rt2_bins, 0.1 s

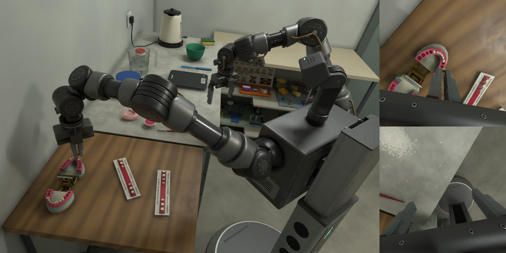R 453 60 121, 0 0 -100, 0 -100 0, 110. L 446 691 84, 0 0 -100, -8 -100 0, 7. Base. Camera -296 838 774, 61 -51 -61, -58 -81 10

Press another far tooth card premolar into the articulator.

0 128 128 128 128 128 128 0 128 128 123 128 128 128 244 128 128 128
